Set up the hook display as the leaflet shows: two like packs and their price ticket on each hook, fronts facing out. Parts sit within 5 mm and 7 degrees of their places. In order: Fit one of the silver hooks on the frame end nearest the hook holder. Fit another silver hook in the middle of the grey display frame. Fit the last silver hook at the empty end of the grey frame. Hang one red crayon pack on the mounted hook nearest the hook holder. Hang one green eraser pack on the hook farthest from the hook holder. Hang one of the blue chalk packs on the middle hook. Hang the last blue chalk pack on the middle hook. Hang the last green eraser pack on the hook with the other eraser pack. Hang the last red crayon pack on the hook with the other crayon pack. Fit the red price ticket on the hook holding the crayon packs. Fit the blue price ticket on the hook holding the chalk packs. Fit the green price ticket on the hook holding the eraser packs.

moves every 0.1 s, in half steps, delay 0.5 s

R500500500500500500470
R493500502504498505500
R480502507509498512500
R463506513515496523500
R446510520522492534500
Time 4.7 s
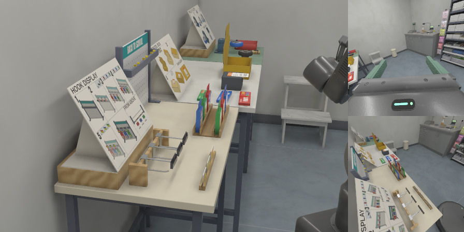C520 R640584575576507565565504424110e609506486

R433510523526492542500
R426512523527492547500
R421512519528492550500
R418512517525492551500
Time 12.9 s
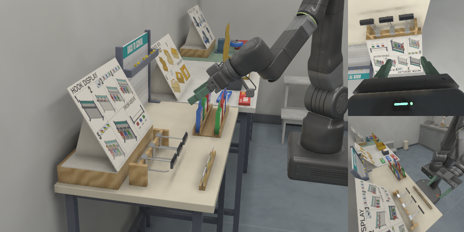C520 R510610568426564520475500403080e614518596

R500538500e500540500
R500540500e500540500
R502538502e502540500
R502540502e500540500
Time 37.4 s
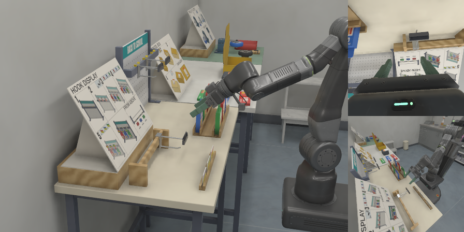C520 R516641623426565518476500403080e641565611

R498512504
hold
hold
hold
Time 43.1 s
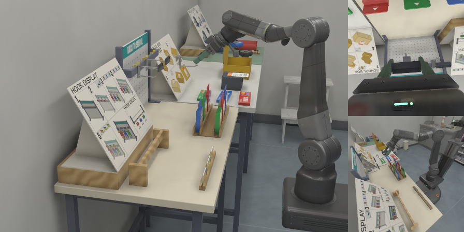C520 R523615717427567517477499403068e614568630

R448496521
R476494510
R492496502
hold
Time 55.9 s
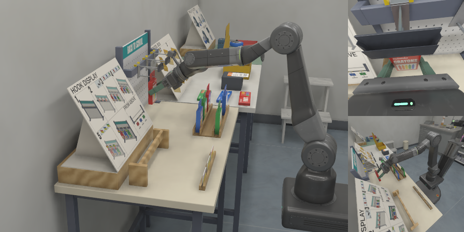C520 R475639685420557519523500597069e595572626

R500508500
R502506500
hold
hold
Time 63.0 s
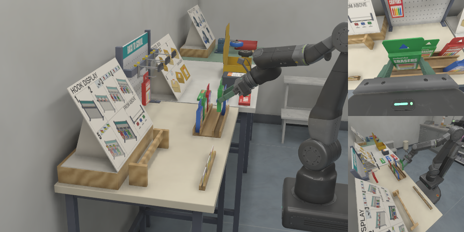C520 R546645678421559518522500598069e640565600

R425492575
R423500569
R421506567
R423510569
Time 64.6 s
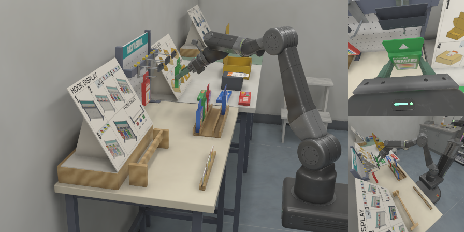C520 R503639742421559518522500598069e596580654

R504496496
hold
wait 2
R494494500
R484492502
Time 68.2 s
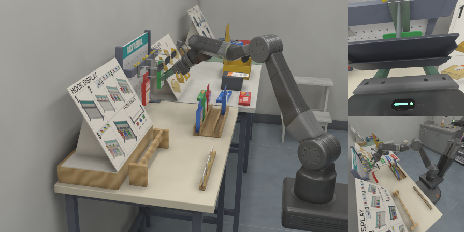C520 R487641747421559518522500597081e586587659

R604494471500500502500
R604496471
R604496471500500502500
R604494469
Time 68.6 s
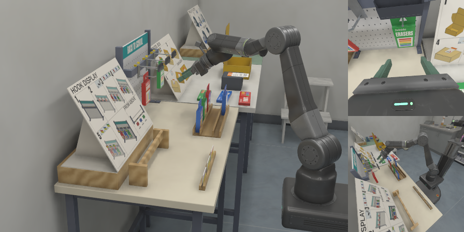C520 R510641741421558519523500597081e600578651

R604496469
R602502471500500502500
R592518473
R582538477
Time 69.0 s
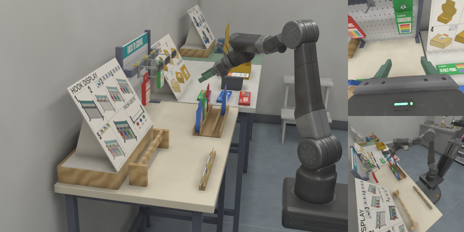C520 R530640735420557519523500597081e613571643

R558564483
R536580488
R516574494500500500500
R506554498
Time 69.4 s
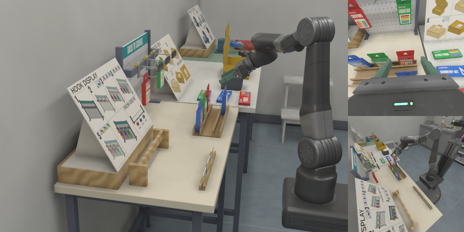C520 R556639728419555520524500597081e623567633

R500528498
R500508498
hold
hold
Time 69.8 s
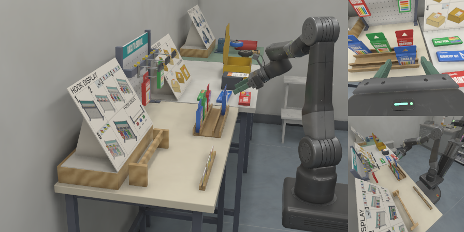C520 R569652724419555520523500597081e626567635

hold
hold
R498498498
R496500498
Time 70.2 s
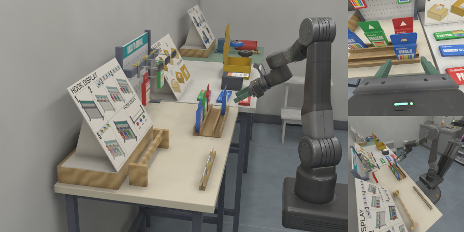C520 R570660724419555520524500597081e625569639

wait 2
R500498498
hold
R492502500
R480510502
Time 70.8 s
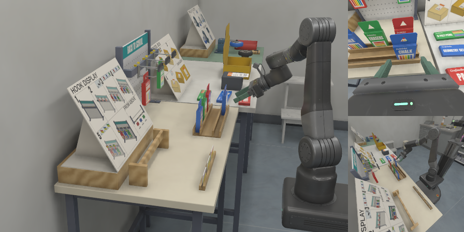C520 R569660724419555520523500597081e625569639

R466518506500498500500
R458520507
R460520505
R466518504
R476512502500500500493
R490504502
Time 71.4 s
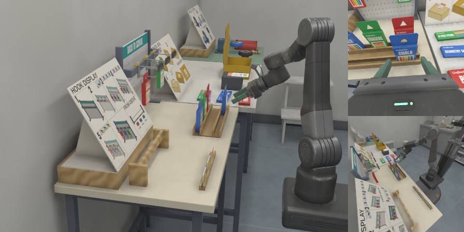C520 R567661725419555519523500597081e624569640

R498500500
R500498498500500500493
R500498498500500500493
R500498498502500500493
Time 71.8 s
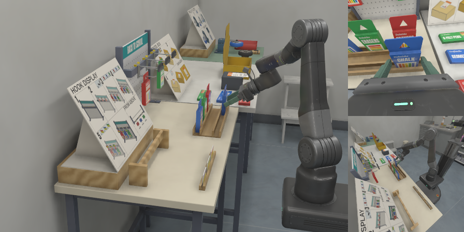C520 R558666727419555519523500597081e620571645

hold
hold
R500500498500500500493
R500500498500500500504
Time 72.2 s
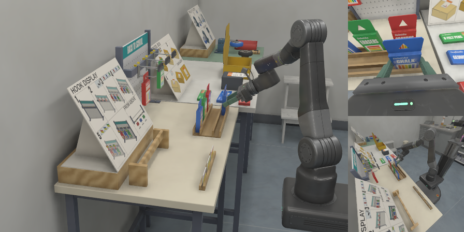C520 R558666727419555519523500597070e620571646

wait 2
R500476498
R500450498
R500422498
R500404498
R498394498
R494398498
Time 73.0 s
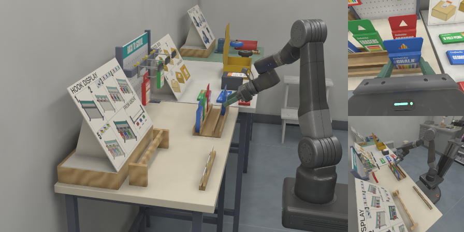C520 R558666727419555519523500597069e620571646

R480412494
R462428489
R436452483
R416472477
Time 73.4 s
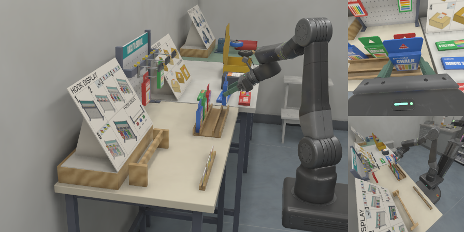C520 R558651727419555519523500597069e622568637

R404486475
R402494475
R400498475
R400502473
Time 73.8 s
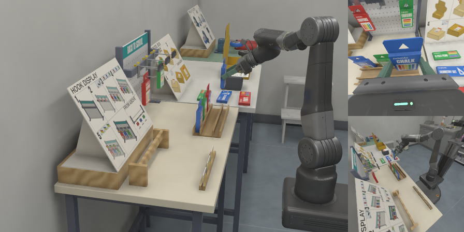C520 R553632726419556519523500597069e623566629

R402510473
R404520473
R406530475
R414534475
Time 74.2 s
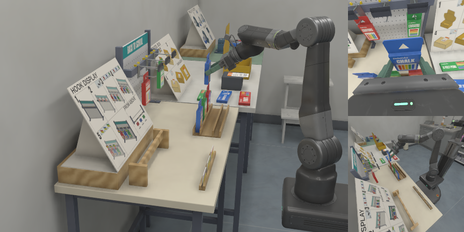C520 R533628722419556519523500597069e619567629

R434530479
R458522485
R482510492
R496502496
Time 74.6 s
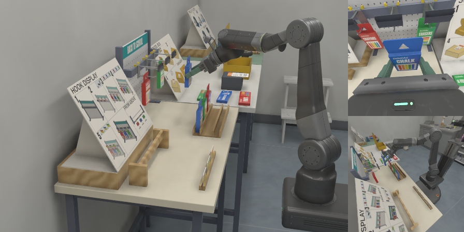C520 R511631716419556519523500597069e610569632

R502498498
hold
hold
hold
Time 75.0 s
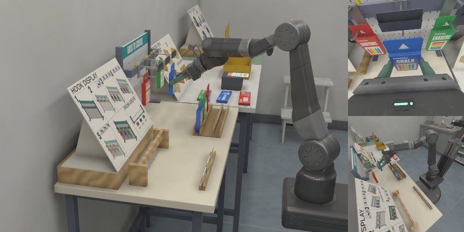C520 R496638713419556519523500597069e602572635

hold
R504496498
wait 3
R492500502
R482500504
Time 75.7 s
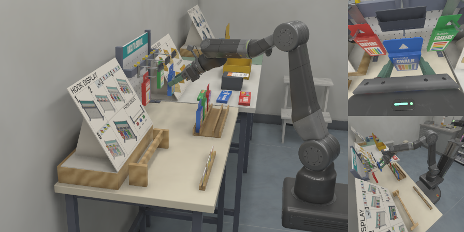C520 R495638712419555519523500597069e601572635

R474500506
R472496506500502502500
R472498506
R474498504
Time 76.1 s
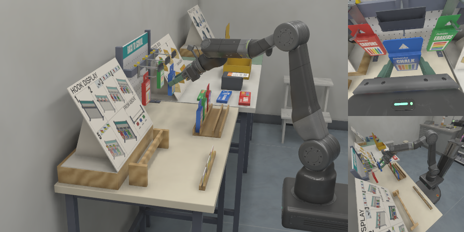C520 R495638712419555519523500597069e601572635

R476500504
R476504504
R474502504
R470498504
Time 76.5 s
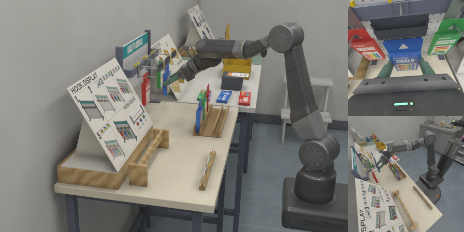C520 R490638714419555519523500597069e597574637

R470498506
R472498506
R480500504
R488498500
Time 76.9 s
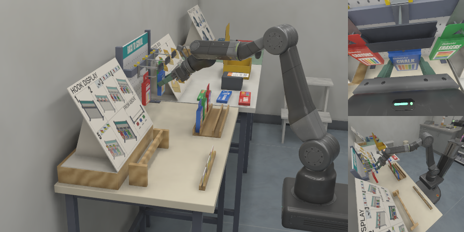C520 R484639716419555519523500597069e593576640

R496504498
R500508498
hold
R502500498
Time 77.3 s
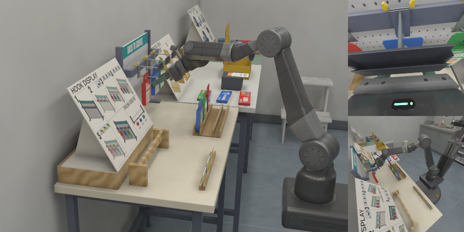C520 R478639717419555519523500597069e588579642

hold
hold
R502500498500498500512
hold
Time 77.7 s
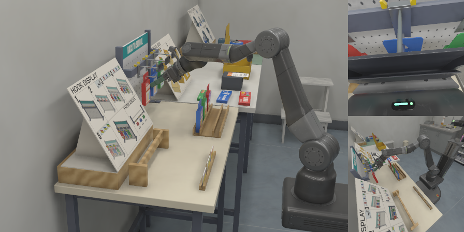C520 R476641717419555520524500597069e587579643

hold
hold
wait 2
R514496496
R536496490
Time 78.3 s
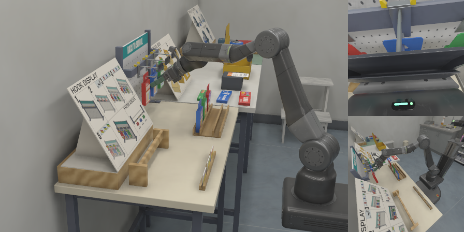C520 R476641717419555519523500597076e587580643

R564496483
R590494479
R602494473
R603496463
R595498451500500498500
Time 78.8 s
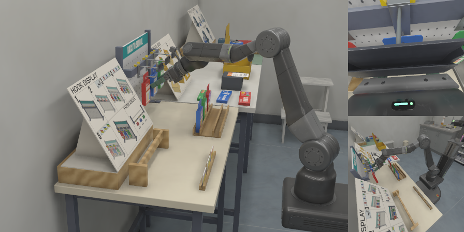C520 R478641717419555519523500597081e587579643

R587496437
R581496427
R577496421500500498500
R573498417
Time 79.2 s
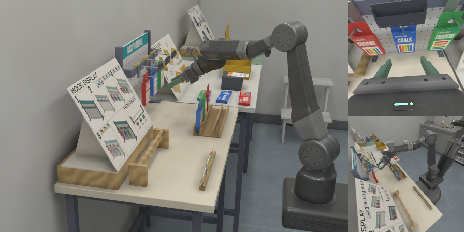C520 R497640712418554519523500597081e600572636

R571498417498500498500
R569510423
R563528429
R549552443
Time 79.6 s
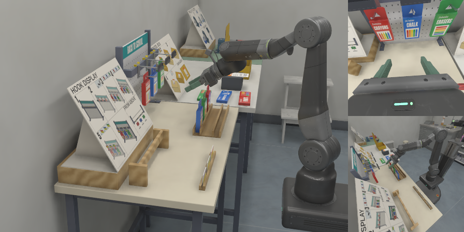C520 R516640698419555520523500597081e616566624

R533576462500500498500
R516582480
R506566492
R502540498
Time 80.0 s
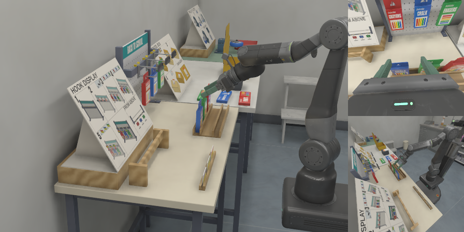C520 R529640682419555520524500597081e632564609

R502518500
hold
hold
hold
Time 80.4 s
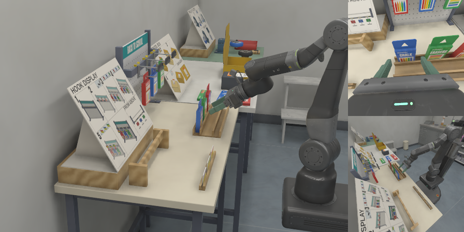C520 R537656673420556520524500597081e635565607

hold
R498500500
R496500500
hold
R500500500
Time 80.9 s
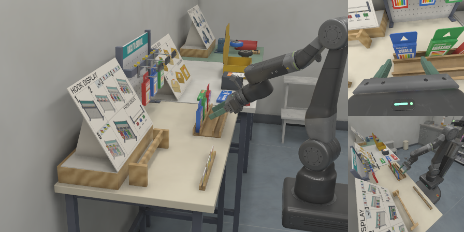C520 R537660673420556520524500597081e632564609

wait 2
R486508502
R470516506
R460522507500498500500
R458522507
R464518508
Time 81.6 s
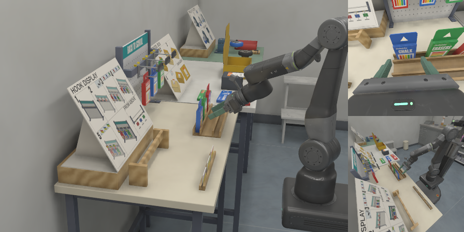C520 R537660673420556519524500597081e632564610

R472514506500500500493
R484508502
R494504500
hold
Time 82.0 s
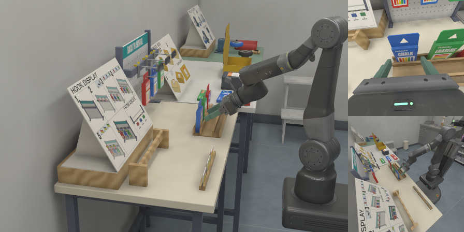C520 R531663674420556519523500597081e626565614

R500498500500500500493
hold
R500500498500500500493
hold
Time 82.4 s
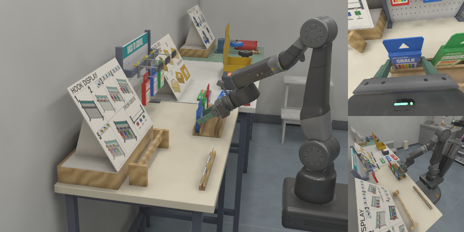C520 R525667676420556519523500597081e619565619

hold
R500476500
R500450500
R498424504
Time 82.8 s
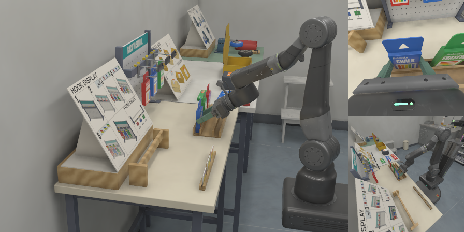C520 R525667676420556519523500597069e619566620

R492410510
R478416526
R463432543
R449456563
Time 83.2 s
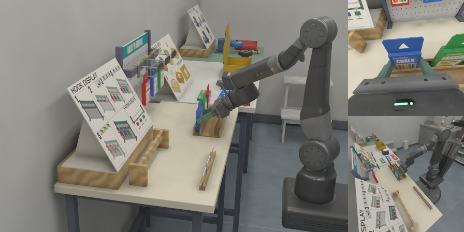C520 R524665676420556519523500597069e620565619

R439474573
R435486579
R435488579
R437490577
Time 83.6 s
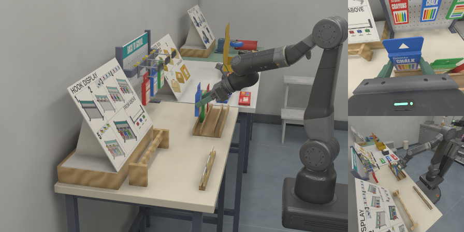C520 R522648679420557519523500597069e627565613

R441490573
R453490557
R469492538
R486494518
